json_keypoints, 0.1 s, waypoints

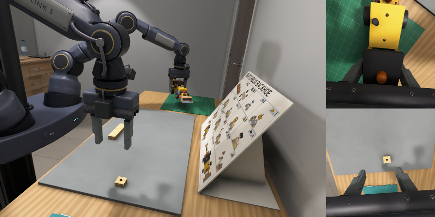R 502 -247 131, -1 4 -100, 100 0 -1, 62. L 559 457 88, -1 0 -100, -90 -43 1, 68. Base. Camera 686 -622 369, -17 92 -35, 98 21 7
{"right": {"points": [502.4, -251.4, 250.5, 460.5, -247.1, 130.8, 542.8, -246.9, 130.4]}, "left": {"points": [560.1, 457.4, 207.6, 519.8, 438.1, 87.9, 598.7, 476.2, 87.3]}, "base": [0.0, 0.0, 0.000]}

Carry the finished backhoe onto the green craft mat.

{"right": {"points": [501.6, -251.2, 250.3, 460.5, -248.5, 130.3, 542.8, -247.3, 130.4]}, "left": {"points": [580.6, 512.2, 207.9, 544.2, 492.0, 88.1, 616.2, 532.1, 87.8]}, "base": [0.5, -0.9, 0.000]}
